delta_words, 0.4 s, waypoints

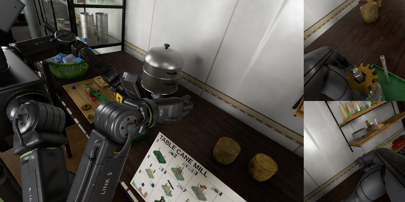R 91 257 376, 17 33 93, 98 -10 -14, 81, tips 13 -10 103, 18 89 104, 3 90 105, -11 90 102, -24 88 86. L -42 579 690, 7 96 -28, -97 1 -23, 23, tips 13 -15 104, 12 -64 105, 5 -38 53, -9 -36 47, -18 -35 43. Base. Camera 752, 8 59 80, 99 -14 0

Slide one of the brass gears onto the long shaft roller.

R right 0 tipaway 0t500500500 L down 30 close 15t503476494i503523494m500500500r500500500l501501501
